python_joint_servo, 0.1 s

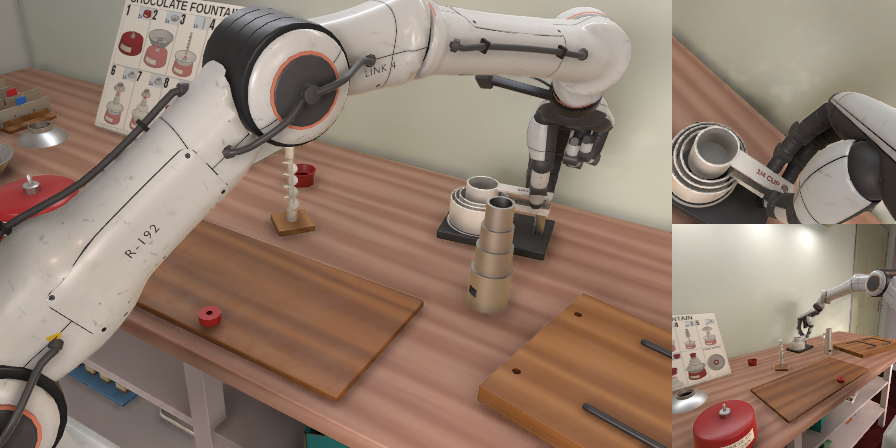R joints 24 47 54 13 59 -62, 826 -232 92, 1 4 -100, 98 17 2, 17, tips 22 46 176, 34 84 178, 10 83 178, -14 61 79, -31 59 72. Torso joints 388. Base. Camera -107 -448 553, 73 46 -50, 53 -85 0
arm.servo_j([0.424, 0.816, 0.949, 0.227, 1.029, -1.088])
arm.gripper.move(0.017)
arm.move_thumb(0.022, 0.046, 0.176)
arm.move_index(0.034, 0.084, 0.178)
arm.move_middle(0.010, 0.083, 0.178)
arm.move_ring(-0.014, 0.061, 0.079)
arm.move_little(-0.031, 0.059, 0.072)
torso.move(0.388)
base.move(0.000, 0.000, 0.000)

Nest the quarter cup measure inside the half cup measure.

arm.servo_j([0.424, 0.815, 0.966, 0.239, 1.012, -1.093])
arm.gripper.move(0.002)
arm.move_thumb(0.023, 0.063, 0.171)
arm.move_index(0.033, 0.077, 0.175)
arm.move_middle(0.009, 0.073, 0.174)
arm.move_ring(-0.014, 0.062, 0.079)
